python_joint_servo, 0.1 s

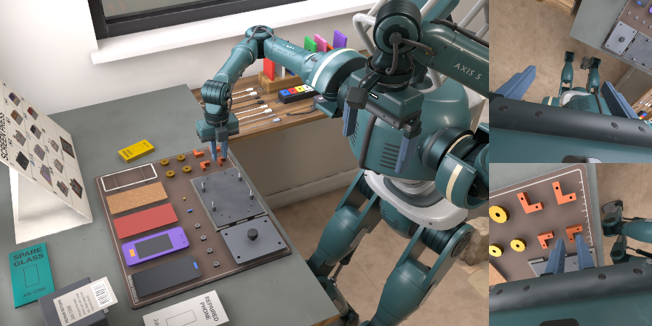R joints 65 89 -67 125 -92 88 -43, 332 -378 48, 0 0 -100, -98 20 0, 19. L joints 157 32 -113 84 143 -112 51, 347 177 436, 0 0 -100, 0 -100 0, 110. Torso joints 356. Base. Camera 879 600 936, -42 -65 -64, -83 55 -2
right.servo_j([1.127, 1.545, -1.173, 2.173, -1.605, 1.536, -0.743])
right.gripper.move(0.019)
left.servo_j([2.734, 0.565, -1.977, 1.466, 2.495, -1.954, 0.883])
left.gripper.move(0.110)
torso.move(0.356)
base.move(0.000, 0.000, 0.000)

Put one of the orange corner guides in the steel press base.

right.servo_j([1.116, 1.533, -1.180, 2.176, -1.621, 1.529, -0.739])
